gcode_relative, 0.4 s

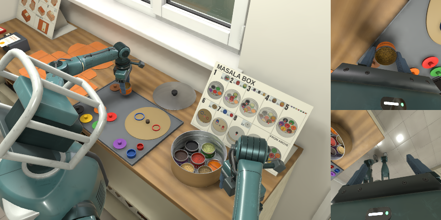R 442 -237 290, 0 0 -100, 0 -100 0, 110. L 433 609 53, 0 0 -100, -61 -79 0, 55. Base. Camera 86 -553 1035, 31 65 -69, 90 -43 0

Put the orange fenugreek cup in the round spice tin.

T2 G91 G1 X19.6 Y-69.8 Z42.3 A0.0 B0.0 C0.0 S49.1
